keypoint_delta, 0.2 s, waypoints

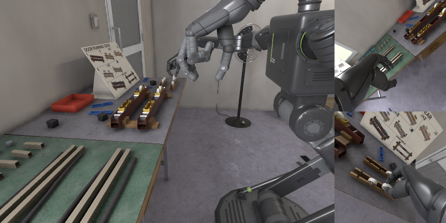R 31 276 1248, 0 100 0, -99 0 17, 7, tips 15 35 124, 23 57 125, 7 56 126, -10 40 62, -21 40 56. L 75 90 403, 0 100 1, 95 0 -32, 33, tips 15 -23 124, 24 -71 125, 6 -71 125, -10 -40 66, -22 -39 60. Base. Camera 1196, -1 38 92, 100 3 0

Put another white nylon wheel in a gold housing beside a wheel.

R494456479494501501507501499t501515495i499494498m499492496r500500497l500500498 L501500500503500498495500501t500501500i500500500m500499500r500500500l500500500 B500500500
